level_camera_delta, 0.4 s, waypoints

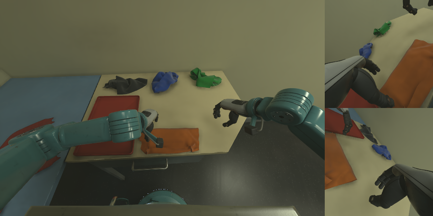R 244 416 268, 0 100 0, -42 0 91, 30, tips 15 24 124, 21 69 125, 4 69 125. L -45 440 240, 0 100 0, -26 0 -97, 80, tips 15 1 125, 21 -94 126, 4 -95 125. Base. Head 0 52. Camera 1328, 0 78 62, 100 0 0

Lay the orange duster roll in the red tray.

R500500500500500500501t500500500i500500500m500501500 L537518504501483500499t500500499i501500500m500502500 B500500500 E500500
